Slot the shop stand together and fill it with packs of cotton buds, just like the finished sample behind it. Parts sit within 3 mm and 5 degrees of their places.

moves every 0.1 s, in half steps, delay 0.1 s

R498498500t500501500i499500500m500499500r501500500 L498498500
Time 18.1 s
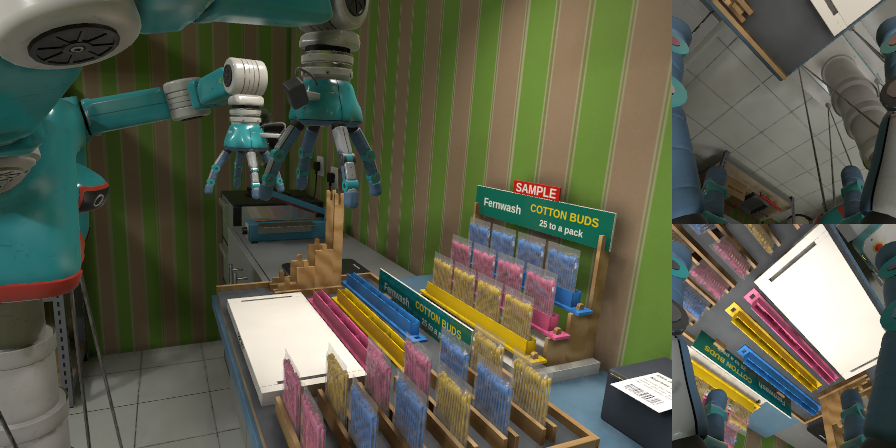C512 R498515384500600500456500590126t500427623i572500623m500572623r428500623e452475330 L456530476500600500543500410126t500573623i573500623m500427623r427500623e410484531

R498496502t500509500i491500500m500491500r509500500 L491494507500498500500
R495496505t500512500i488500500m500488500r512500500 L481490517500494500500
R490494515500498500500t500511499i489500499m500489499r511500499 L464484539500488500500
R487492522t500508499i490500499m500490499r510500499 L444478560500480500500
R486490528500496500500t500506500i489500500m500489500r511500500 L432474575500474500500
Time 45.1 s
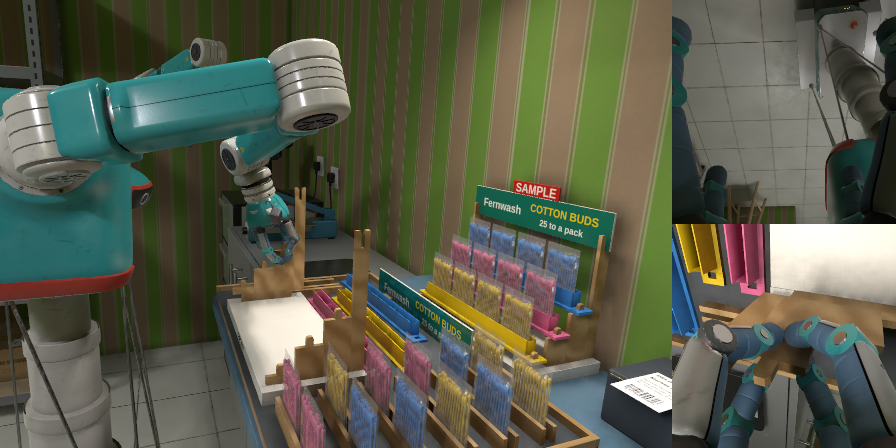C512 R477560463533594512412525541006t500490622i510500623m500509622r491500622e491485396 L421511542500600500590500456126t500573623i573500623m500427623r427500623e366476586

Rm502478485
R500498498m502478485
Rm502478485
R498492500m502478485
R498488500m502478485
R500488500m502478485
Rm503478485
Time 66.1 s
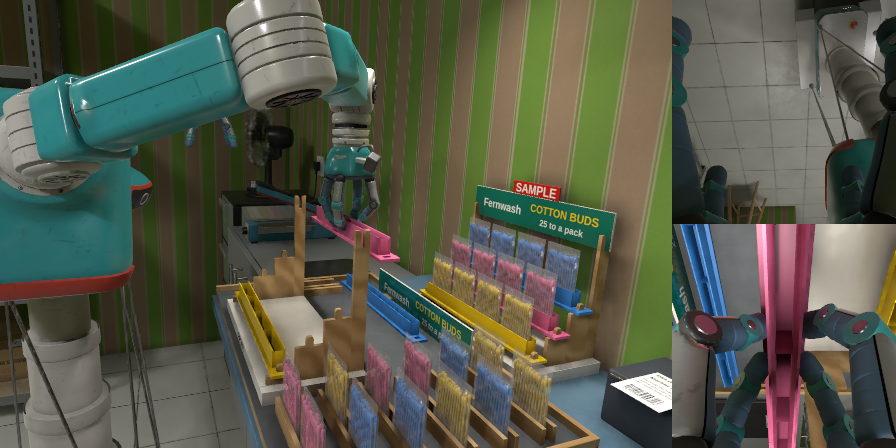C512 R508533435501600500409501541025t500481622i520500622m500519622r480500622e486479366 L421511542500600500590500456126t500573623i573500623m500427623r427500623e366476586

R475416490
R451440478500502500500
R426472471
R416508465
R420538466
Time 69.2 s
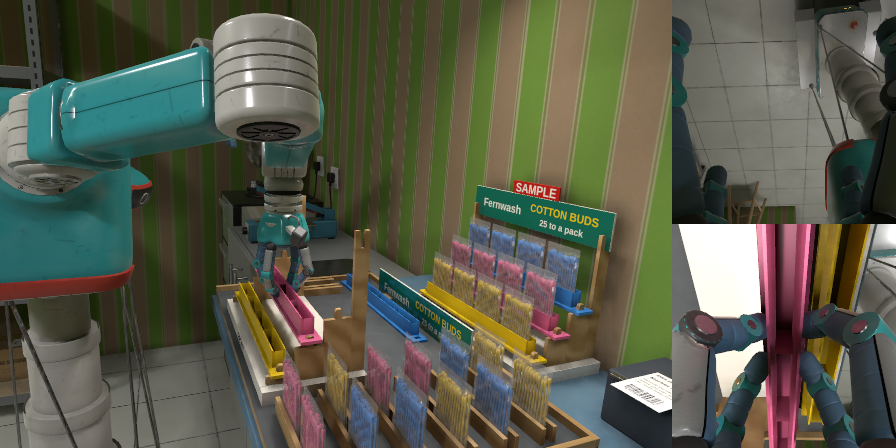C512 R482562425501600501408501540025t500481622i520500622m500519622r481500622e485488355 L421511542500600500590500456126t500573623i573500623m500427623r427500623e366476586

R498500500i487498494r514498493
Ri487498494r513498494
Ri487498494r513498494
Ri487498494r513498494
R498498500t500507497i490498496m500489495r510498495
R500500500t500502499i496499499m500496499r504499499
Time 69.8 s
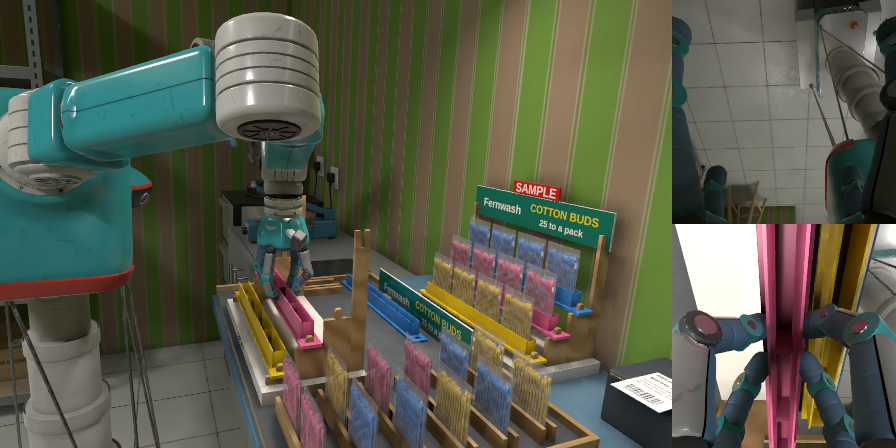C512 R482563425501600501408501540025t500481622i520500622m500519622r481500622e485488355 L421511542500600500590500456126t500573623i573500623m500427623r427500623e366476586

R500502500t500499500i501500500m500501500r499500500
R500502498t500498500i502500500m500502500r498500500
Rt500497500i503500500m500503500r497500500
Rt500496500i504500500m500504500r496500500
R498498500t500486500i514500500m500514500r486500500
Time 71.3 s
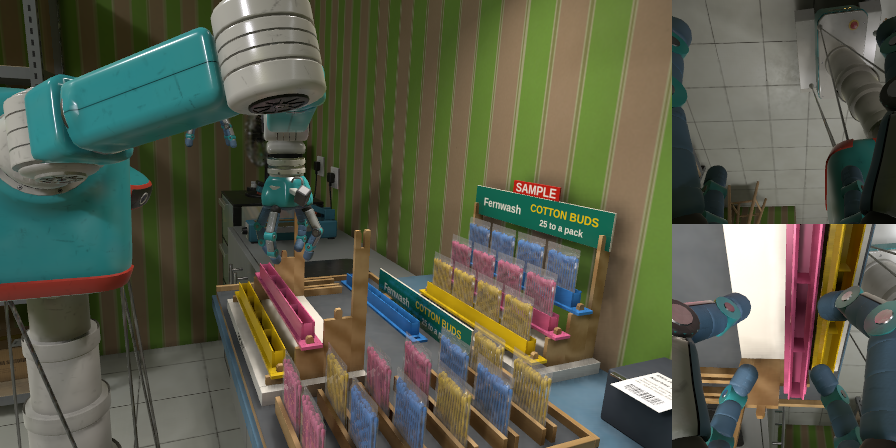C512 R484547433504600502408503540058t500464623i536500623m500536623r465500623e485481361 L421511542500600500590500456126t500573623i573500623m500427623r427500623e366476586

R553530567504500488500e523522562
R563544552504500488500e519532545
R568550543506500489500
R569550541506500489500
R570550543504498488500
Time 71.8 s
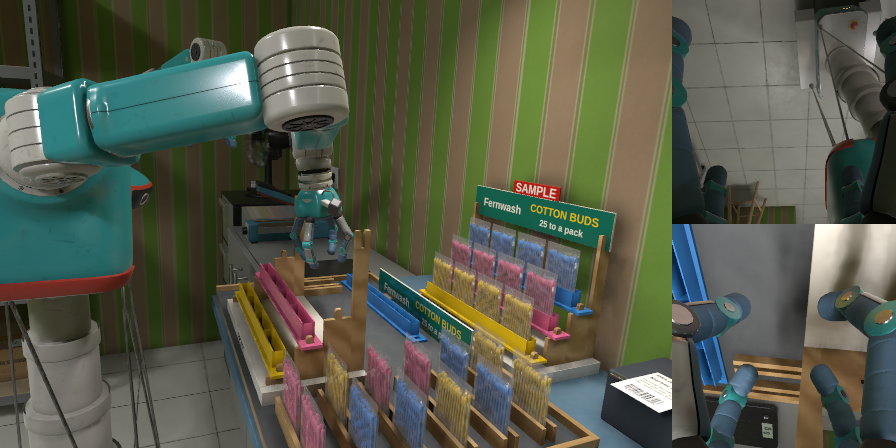C512 R500556450514599506409511540058t500464623i536500623m500536623r465500623e491487377 L421511542500600500590500456126t500573623i573500623m500427623r427500623e366476586

R570550543504498488500
R567550540506500489500
R563548538506500489500
R550536530503500490500
R533522521
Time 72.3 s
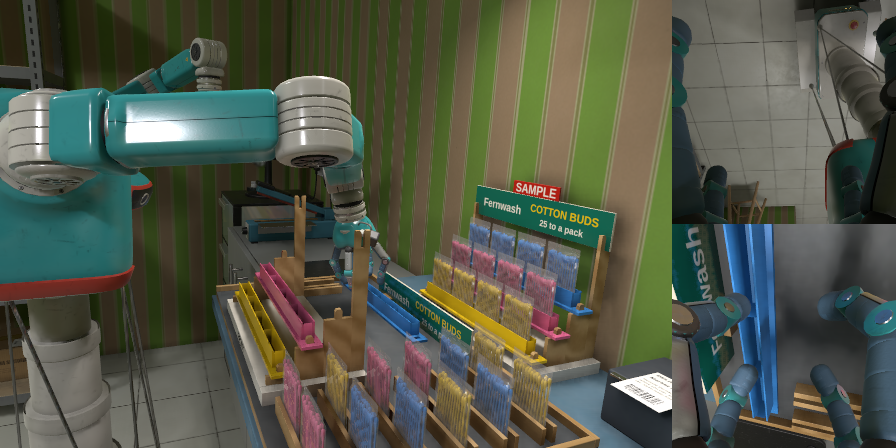C512 R520571463524597509410519540058t500464623i536500623m500536623r465500623e494500390 L421511542500600500590500456126t500573623i573500623m500427623r427500623e366476586

R517508511501500496500
hold
hold
hold
R502510500502500500500t500509500i491500500m500492501r508500501
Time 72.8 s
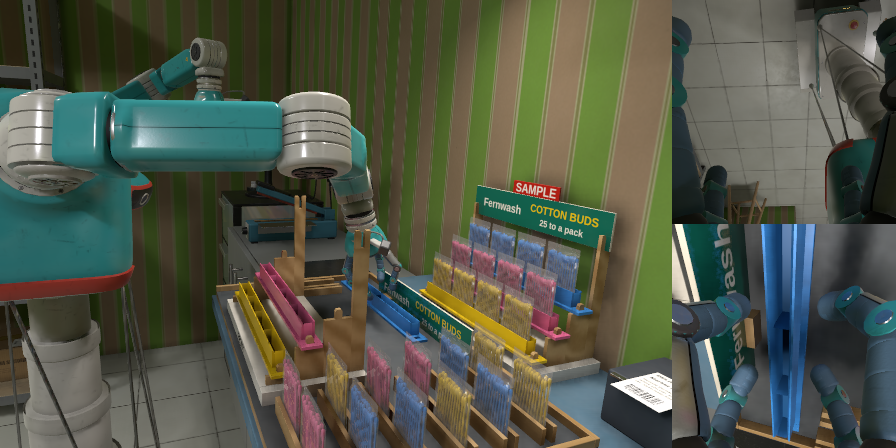C512 R524574465527596510411521540058t500464623i536500623m500536623r465500623e494501392 L421511542500600500590500456126t500573623i573500623m500427623r427500623e366476586

R506524501t500512500i487500500m500489501r511500501
R506530501t500512500i487500500m500488500r512500500
R506524503t500512500i487500500m500487500r513500500e499510508
R502514500t500502499i496500498m500496498r504500498
Rt500507497i490500496m500490496r510500496
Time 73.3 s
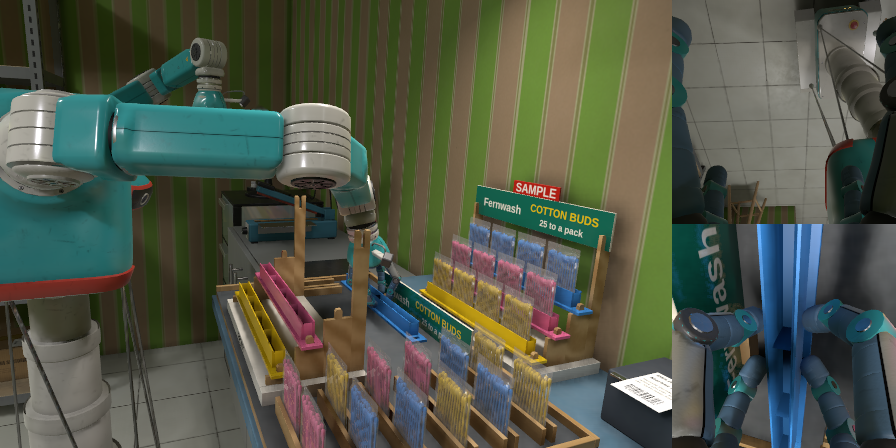C512 R525580465526596510411520541032t500478624i523500624m500524624r477500624e494504394 L421511542500600500590500456126t500573623i573500623m500427623r427500623e366476586

Rt500511495i484500492m500485493r515500493
Rt500511495r515500493
Ri484500493
Rm500486494
hold
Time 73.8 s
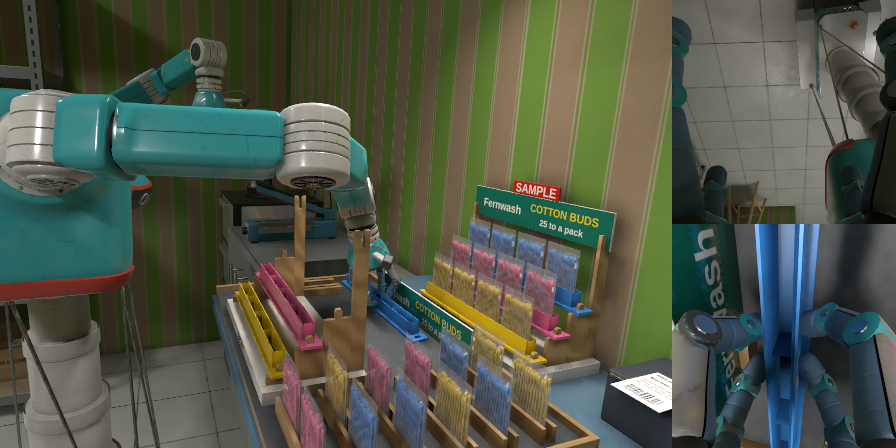C512 R526580465526596510411520541026t500481622i521500623m500521622r480500622e494504394 L421511542500600500590500456126t500573623i573500623m500427623r427500623e366476586

Rr513500495
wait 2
R500496500
R498490500
R498474498
R495454491
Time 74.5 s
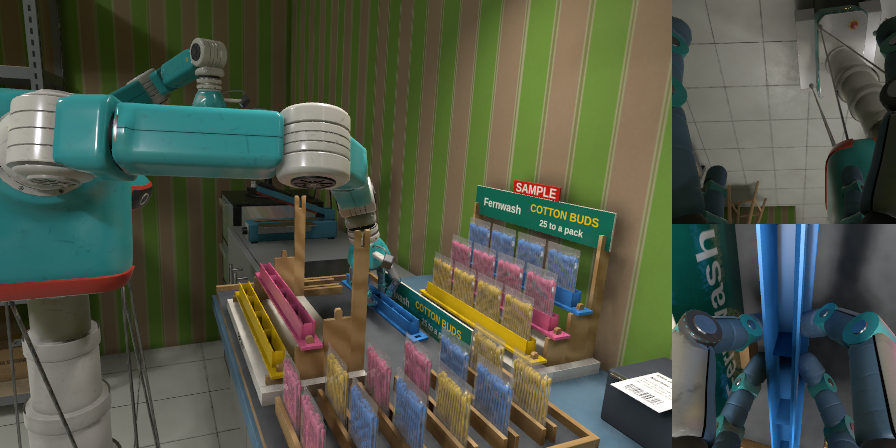C512 R525579465526596510411520541026t500481622i521500623m500521623r481500622e494503393 L421511542500600500590500456126t500573623i573500623m500427623r427500623e366476586

R487430476500500502500i484500492m501486493r512500495
R478412458497500504500
R473404449497500506500
R471404449497502506500
R473406449497502506500m501486493
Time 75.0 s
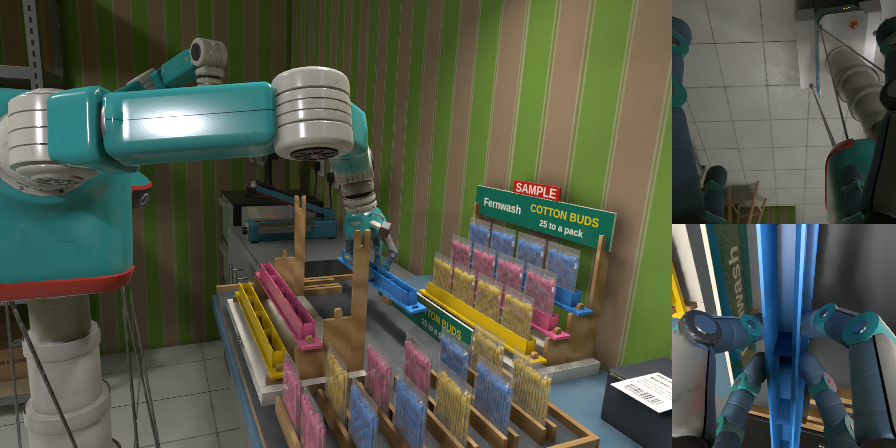C512 R521559456523597509410518540026t500481622i520500623m500520622r481500622e492490381 L421511542500600500590500456126t500573623i573500623m500427623r427500623e366476586

R473406449497502506500m501486493
R473406449497500506500m501486493e477446450
R473408449497500506500m501486493
R473406449497502506500m502486493
R473408449497502506500m502486493
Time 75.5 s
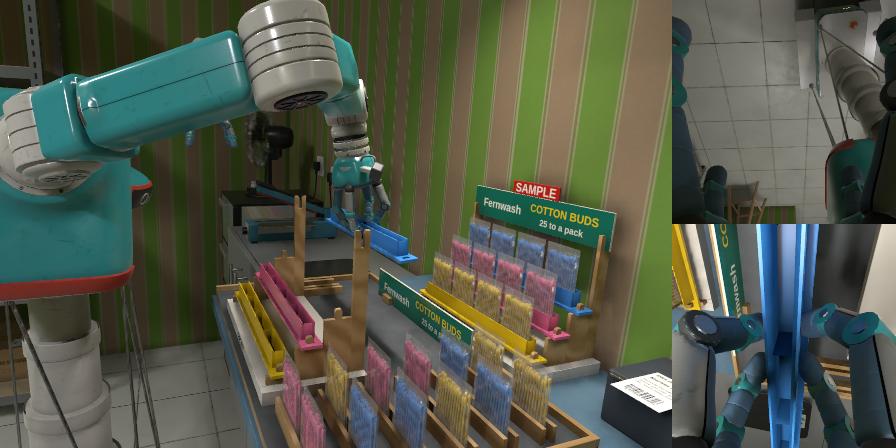C512 R514536444519598507410515541026t500481622i520500623m500520622r481500622e488479369 L421511542500600500590500456126t500573623i573500623m500427623r427500623e366476586

R469408449497500506500m502486493
R459412451497500506500m502486493
R435438460497502508500m502486493
R418470469497502508500m502486493
R428512481m502486493
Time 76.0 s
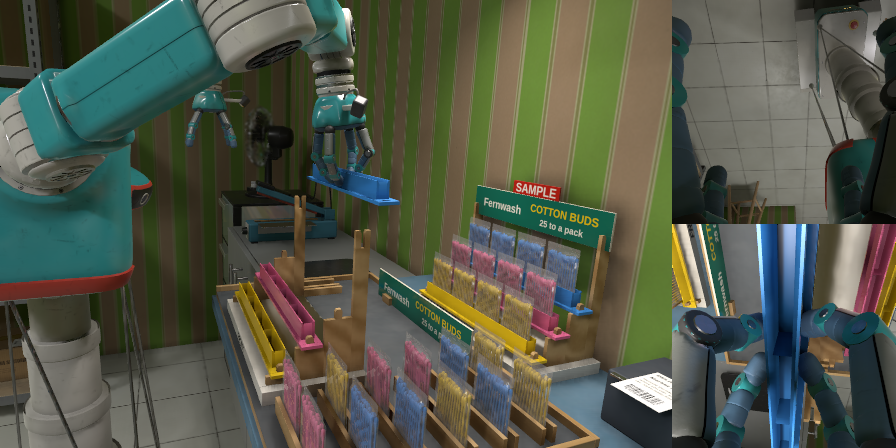C512 R500514430513599505410510542026t500481622i520500623m500520622r481500622e479470356 L421511542500600500590500456126t500573623i573500623m500427623r427500623e366476586

R447546490499500504500m502486493
R474564496m502486493
R492568497m502486493e507518497
R498568500m502486493
R496566499m502486493
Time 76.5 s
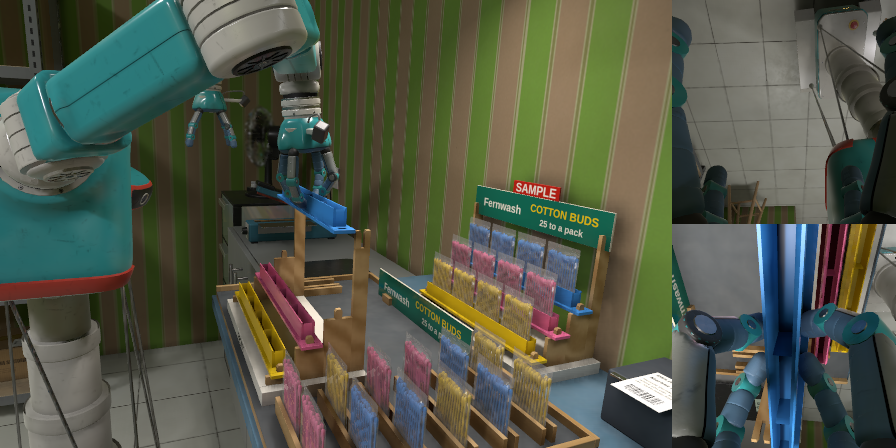C512 R492529428511599504410508542026t500481622i520500623m500520622r481500622e480474354 L421511542500600500590500456126t500573623i573500623m500427623r427500623e366476586

R496568499m502486493
R498566500m503486493
R498556500m503486493
R498544498m503486493
R498524500m503486493
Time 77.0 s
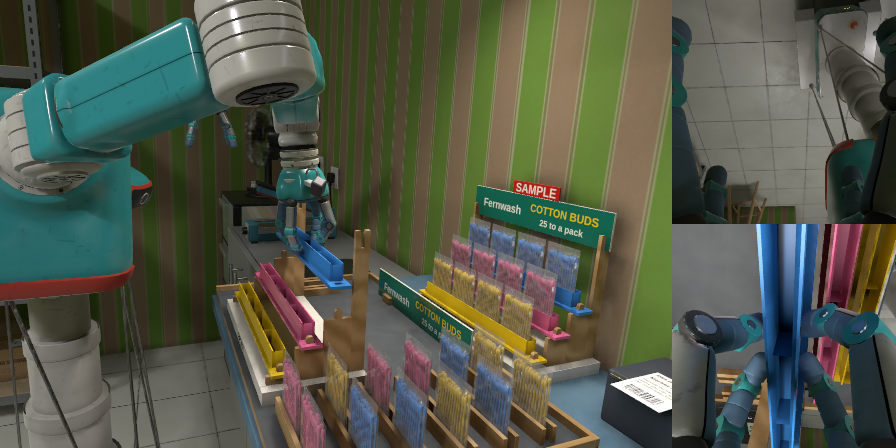C512 R491545428511599504410508542026t500481622i520500623m500520622r481500622e482480355 L421511542500600500590500456126t500573623i573500623m500427623r427500623e366476586

R498506500m503486493
Ri483499491m503486493r511499495
Rm503486493r511499495
Rm503486493
R498500500m503486493
R498506500503498496500m503486493
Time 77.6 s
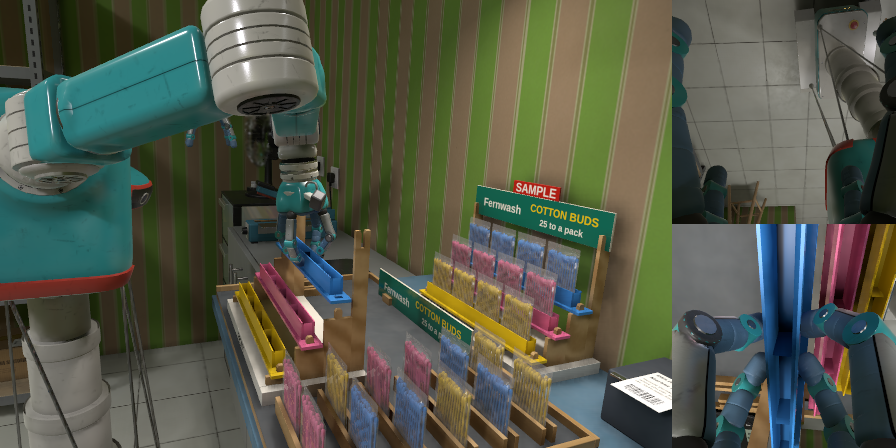C512 R491549428511599504410509542026t500481622i520500623m500520622r480500622e483482355 L421511542500600500590500456126t500573623i573500623m500427623r427500623e366476586

R498508500m503486493
R498506498m503486493
R498506500i483499491m503486493
R498506500i483499491m503486493
R498506500i483499491m503486493
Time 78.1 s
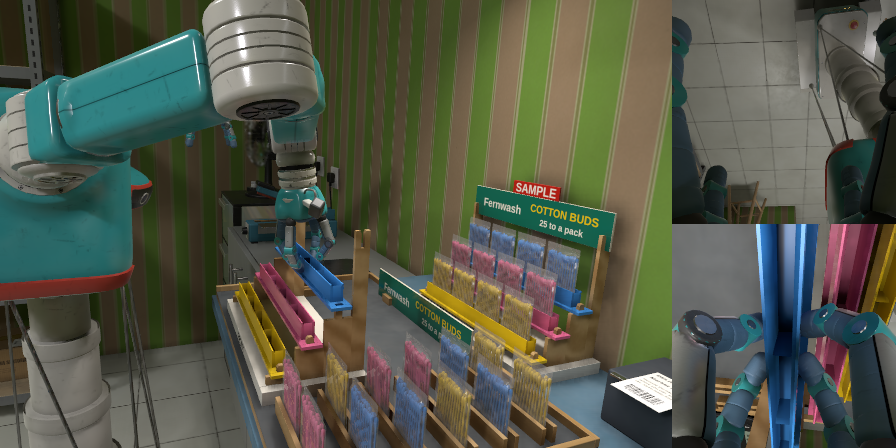C512 R491552428513599505409510541026t500481622i520500622m500520622r480500622e483483355 L421511542500600500590500456126t500573623i573500623m500427623r427500623e366476586

R498506500i483499491m503486493
R498506500i483499491m503486493
R498506500m503486494r511499496
R498504498i483499492m503486494r511499496
R498502498i483499492m503486494r511499496
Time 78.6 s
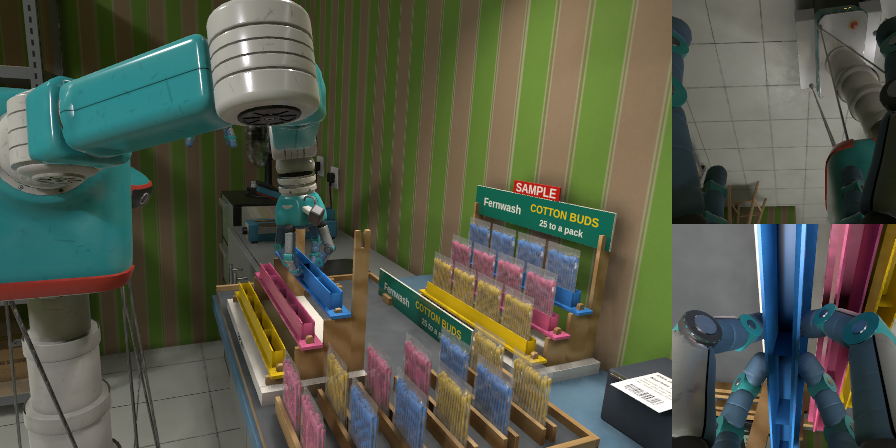C512 R491554428513599505409509541026t500481622i520500622m500520622r480500622e484484355 L421511542500600500590500456126t500573623i573500623m500427623r427500623e366476586

Ri483499491m503486493r511499495
Ri483499491m503486493r511499495
Ri483499491m503486493r511499495
Rt500506497i487499494m502490495r508499497
R500498502t500502499i495500498m501496498r503500499
R500500502t500499500i501500500m500501500r499500500
Rt500498500i502500500m500502500r498500500e500494502
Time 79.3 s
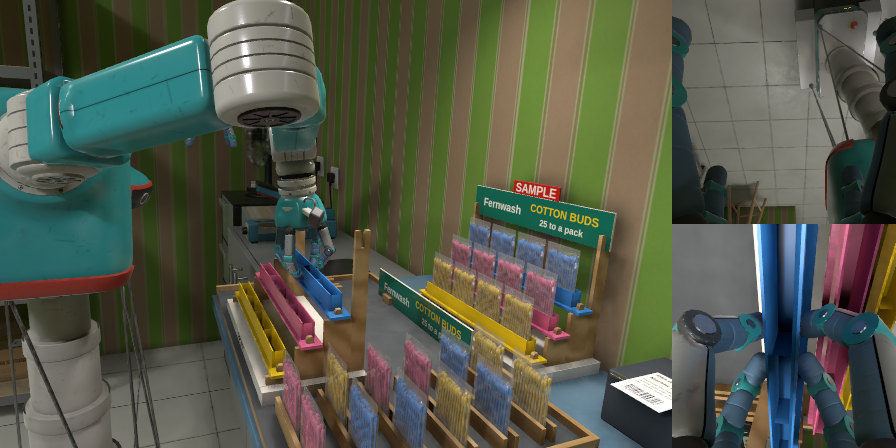C512 R491555428513599505409510541027t500480622i520500623m500520622r479500622e484485355 L421511542500600500590500456126t500573623i573500623m500427623r427500623e366476586

Rt500497500i503500500m500503500r497500500
R498498500t500496500i504500500m500504500r496500500
Rt500491500i509500500m500509500r491500500
Rt500493501r493500501
R498494498
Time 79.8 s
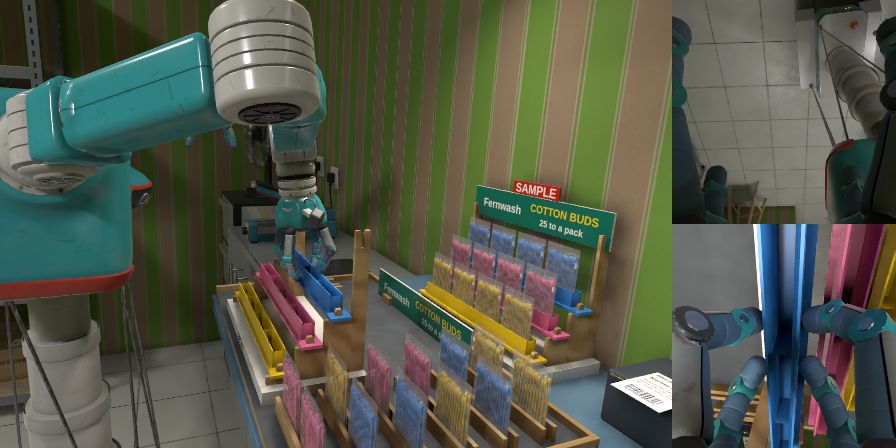C512 R491555428513599505409510541038t500474622i526500623m500525623r475500622e484484355 L421511542500600500590500456126t500573623i573500623m500427623r427500623e366476586

R498484498m500502501
R498474500t500499500r499500500
R500460500r499500500
R500448498
R498454498
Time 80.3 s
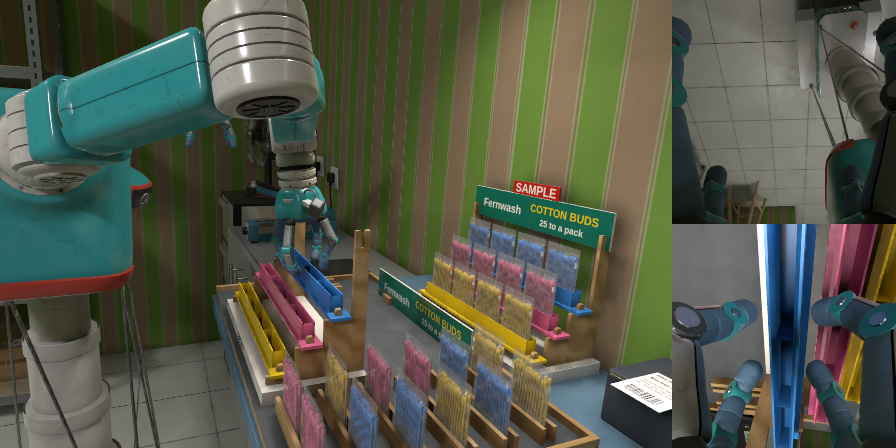C512 R491549428513599505409509541048t500469623i531500623m500531623r470500623e482481354 L421511542500600500590500456126t500573623i573500623m500427623r427500623e366476586

R498468500
R498482500
hold
hold
hold
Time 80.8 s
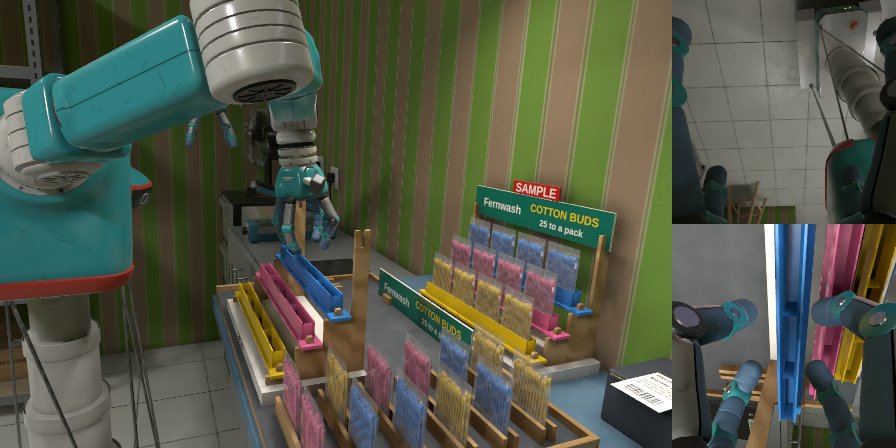C512 R491543428513599505409509541048t500469623i531500623m500531623r469500623e482479354 L421511542500600500590500456126t500573623i573500623m500427623r427500623e366476586

R501500480t500504500i496500500m500494500r505500500
R500502458500500502500
R500504431499500504500t500504500i496500500m500494500r505500500
R501506411497500506500t500504500i496500500r504500500
R501506401t500501500i499500500m500498499r501500500
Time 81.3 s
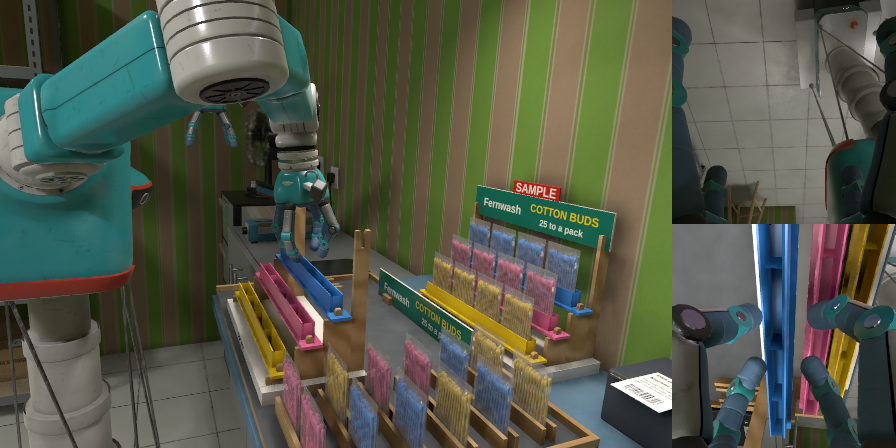C512 R492544417511599505409508541038t500473623i528500623m500525624r474500623e477480346 L421511542500600500590500456126t500573623i573500623m500427623r427500623e366476586

R501506397497500504500t500504499i494500498m500493497r506500498
R506508396497502506500t500502500i497500500m500499500r501500500
R510512396499502506500t500503499i496500499m500495499r505500498
R519520402499500506500t500507498i491500497m500491497r510500496
R530528407497500506500t500499501i501500501m500503501r499500501
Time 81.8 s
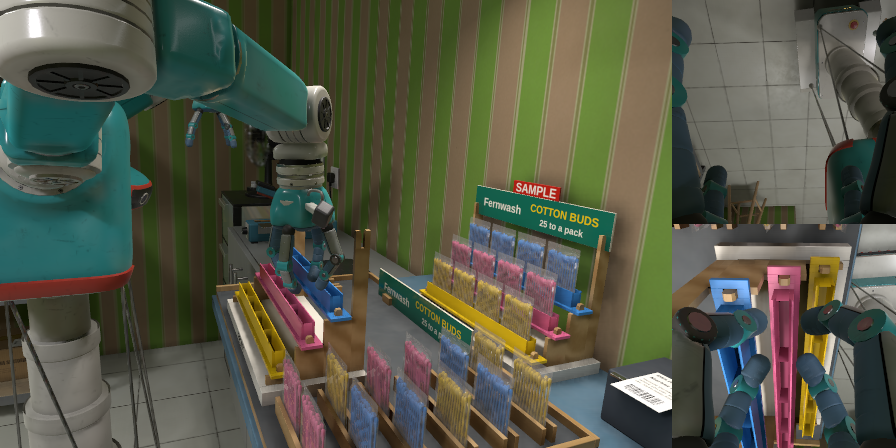C512 R494548386505600503409504542026t500479622i521500621m500518622r481500621e454481324 L421511542500600500590500456126t500573623i573500623m500427623r427500623e366476586

R542538421497500506500
R551544433497500504500m500507502
R544536452498500502500i502500501r497500501
R533524469498500502500
R517512484
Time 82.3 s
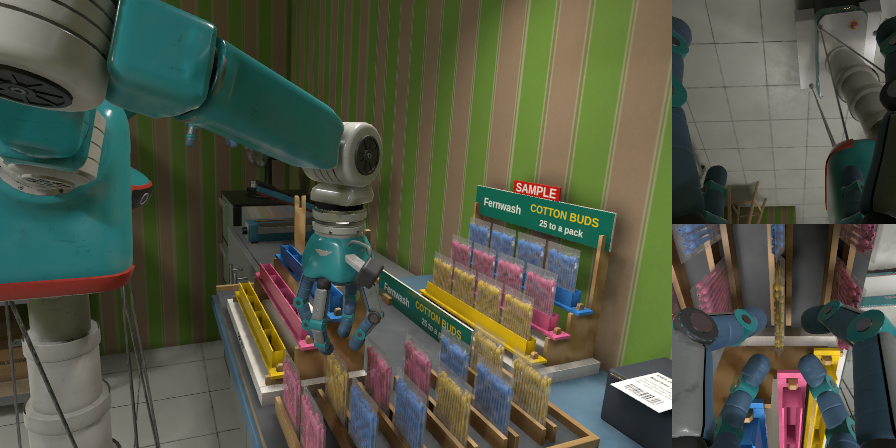C512 R505558370501600501409501542034t500476623i524500623m500523623r477500623e454483323 L421511542500600500590500456126t500573623i573500623m500427623r427500623e366476586

hold
hold
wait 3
R500496502
hold
hold
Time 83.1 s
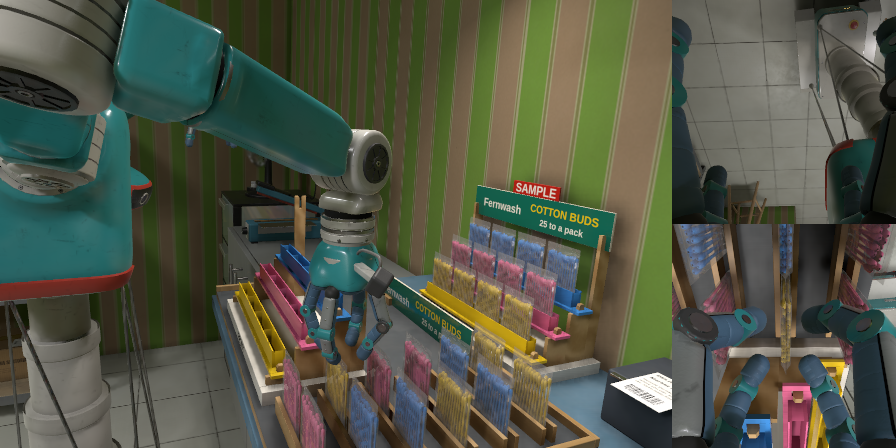C512 R506559370501600501409501542034t500476623i524500623m500524623r477500623e454483323 L421511542500600500590500456126t500573623i573500623m500427623r427500623e366476586

hold
R495506503t500506500i495500500m500495500r505500500
R493516509
R493524509t500506500i495500500m500495500r505500500
R495526503t500506500i494500500m500495500r505500500
R498524500t500506500i495500500m500495500r505500500
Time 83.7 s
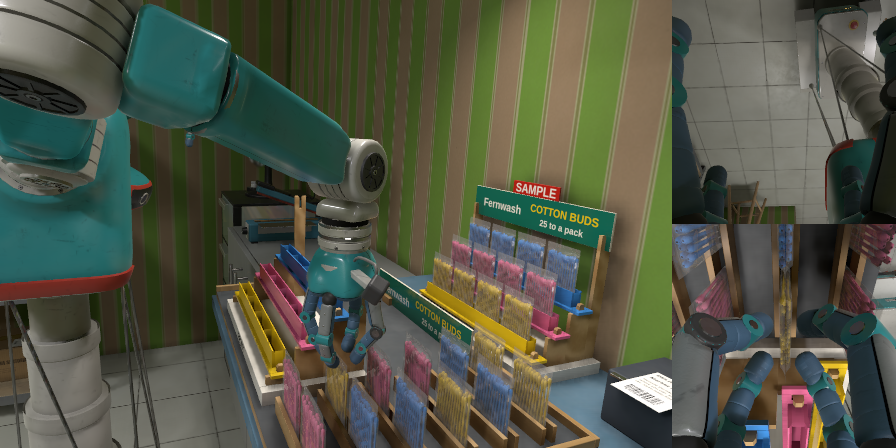C512 R505562371501600500409501542024t500482623i520500623m500519623r481500623e455484324 L421511542500600500590500456126t500573623i573500623m500427623r427500623e366476586

R498520500t500506500i494500500m500495500r506500500
R498512500t500506500i494500500m500495500r506500500
Rt500501500i499500500m500497500r506500500
Rt500502499i497500499r502500499
Rt500506497i492500496m500493497r506500497
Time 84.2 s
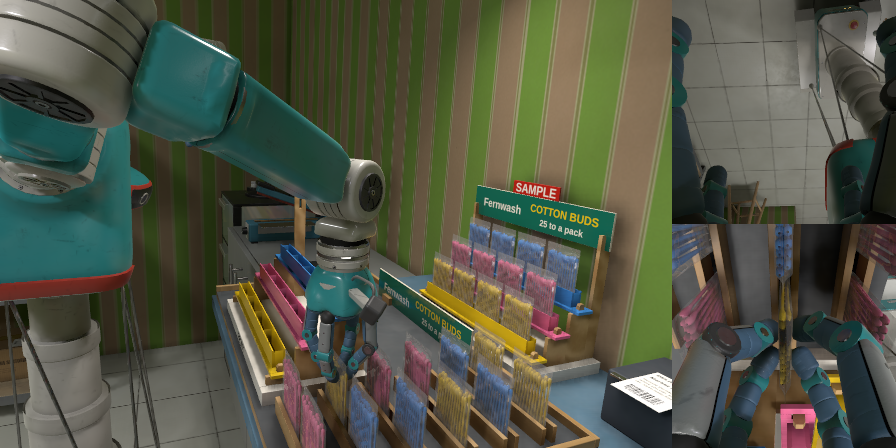C512 R505567371501600500409501542013t500488624i515500624m500514624r488500624e457485324 L421511542500600500590500456126t500573623i573500623m500427623r427500623e366476586

Rt500507497i490500496m500492496r507500496
Ri491500496
R498496500i492500496
R500490500
R500472500
R500454500498500500500
R496432501
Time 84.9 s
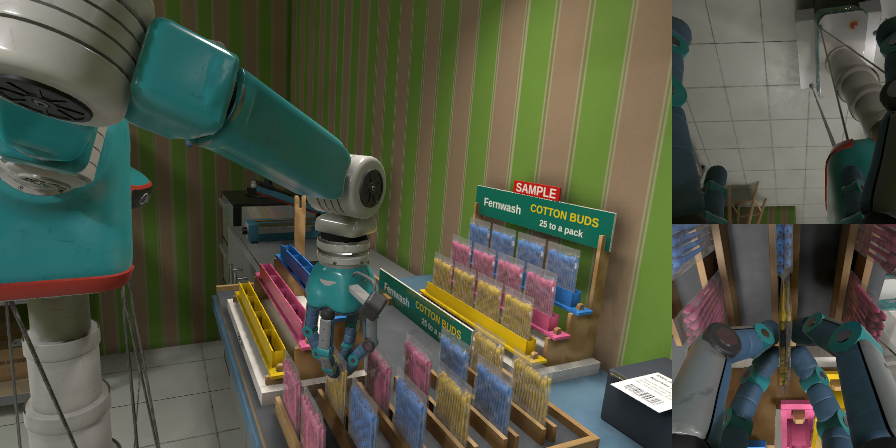C512 R505564371501600500409501542010t500489624i513500623m500513623r488500623e456484324 L421511542500600500590500456126t500573623i573500623m500427623r427500623e366476586

R493416503
R482410511
R466414523
R450422537
R438432547
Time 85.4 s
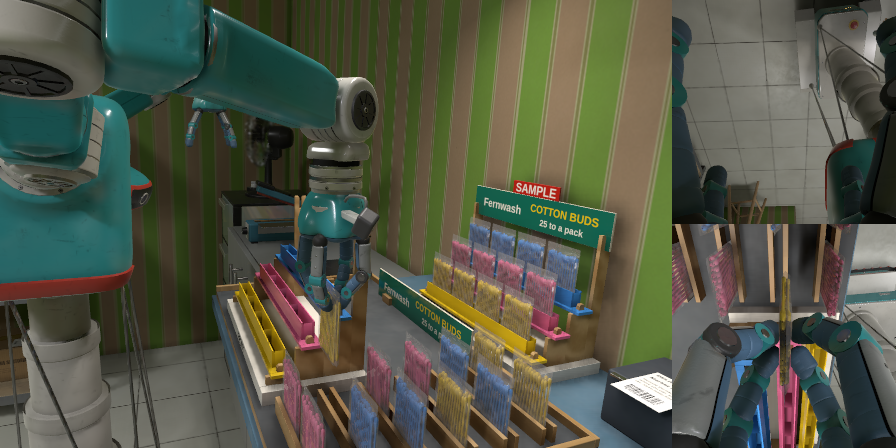C512 R501543374502600500409502542010t500489624i513500623m500513623r488500623e451480322 L421511542500600500590500456126t500573623i573500623m500427623r427500623e366476586

R432448561
R434466573
R443486584e548490531
R452502592
R457512597
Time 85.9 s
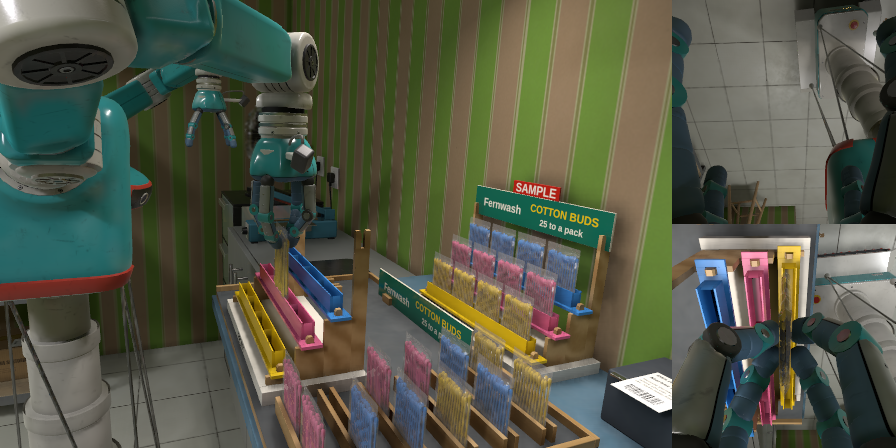C512 R484532392502600500409502542010t500489624i513500623m500513623r488500623e455478326 L421511542500600500590500456126t500573623i573500623m500427623r427500623e366476586

R459520597
R461522597
R463520598e573492596
R463520598e565490607
R463520596
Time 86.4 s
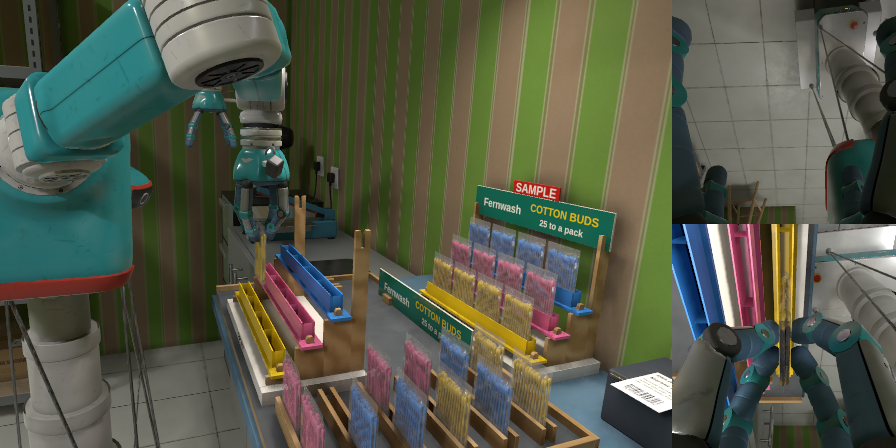C512 R474537419501600500409501541010t500489624i513500623m500513623r488500623e477476347 L421511542500600500590500456126t500573623i573500623m500427623r427500623e366476586

R461520595
R464522590
R474526563
R487528532
R495518509
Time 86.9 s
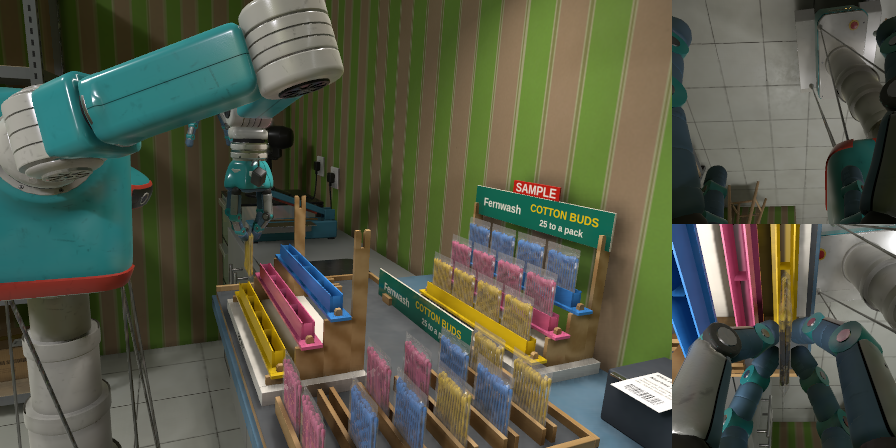C512 R465544443501600500409501542010t500489624i513500623m500513623r488500623e488477376 L421511543500600500590500456126t500573623i573500623m500427623r427500623e366476586

hold
R498498500
hold
R498500498
R498512498500498498500
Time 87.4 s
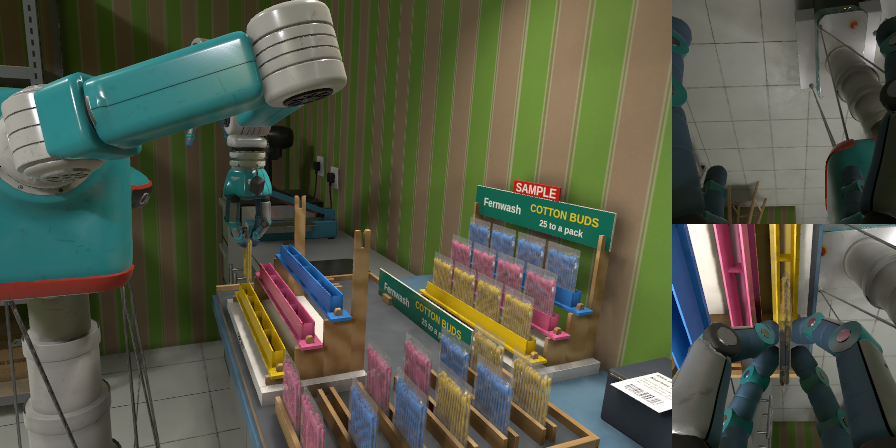C512 R464547445501600500409501542010t500489624i513500623m500513623r488500623e489479378 L421511542500600500590500456126t500573623i573500623m500427623r427500623e366476586

R498524500
R496524499t500506497i493499497m501494497r506499497
R498520500
R498518500
R498518500e501504508
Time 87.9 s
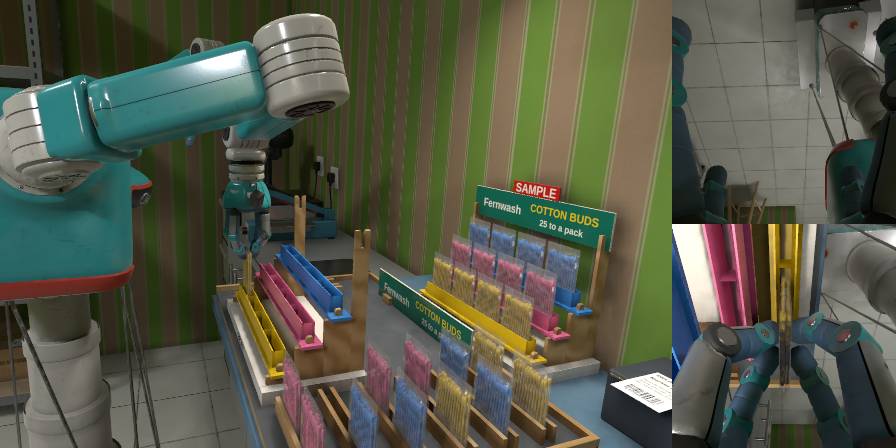C512 R464553445502600500409502541010t500489624i513500624m500513623r489500623e490482380 L421511542500600500590500456126t500573623i573500623m500427623r427500623e366476586

R498518498e501506506
R498516500
R498510498
hold
hold
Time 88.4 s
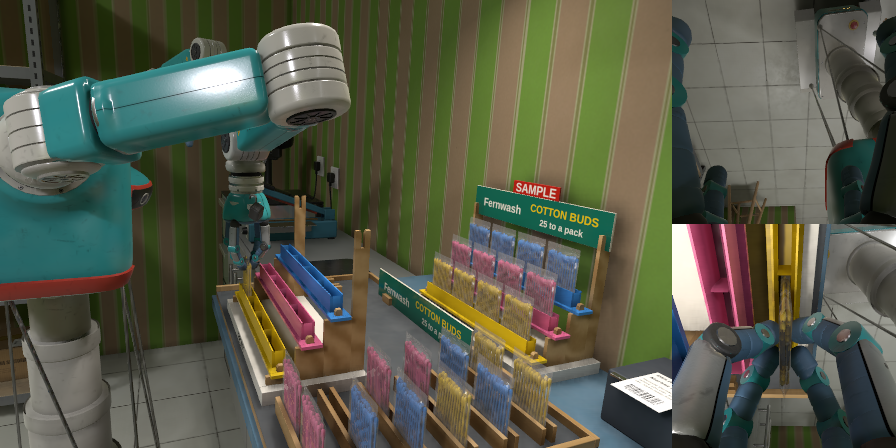C512 R464557444502600500409502541010t500489624i513500624m500513623r489500623e491484381 L421511542500600500590500456126t500573623i573500623m500427623r427500623e366476586

R498496500
Rt500504498i495499498m501496498r504499498
R500500500t500501499i498500499m500499499r501500499
R500502500t500499500i501500500m500501500r499500500
Rt500498500i502500500m500502500r498500500
Rt500497500i503500500m500503500r497500500
Rt500496500i504500500m500504500r496500500
R498494500t500488499i511500499m500512500r488500500
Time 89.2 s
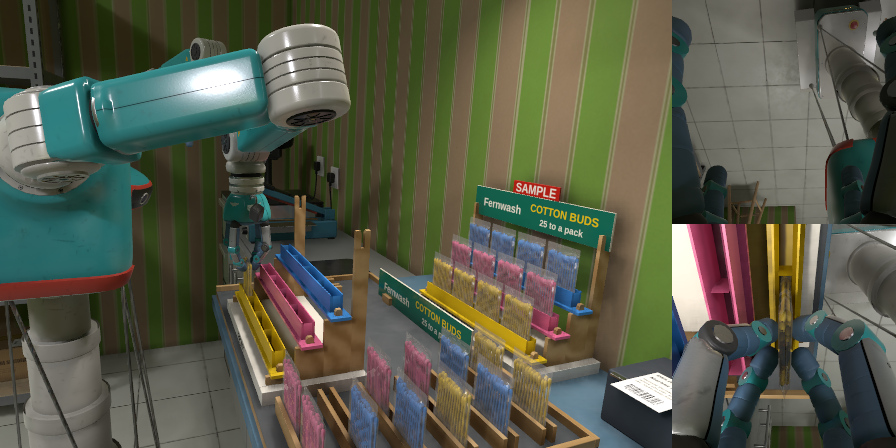C512 R464558445502600500409502541015t500487624i515500624m500515623r486500623e491484381 L421511542500600500590500456126t500573623i573500623m500427623r427500623e366476586

R498476500t500490499i509500499m500509500r491500500
R500454498i505500500m500505500
R510432498t500498500
R523418495
R550428491
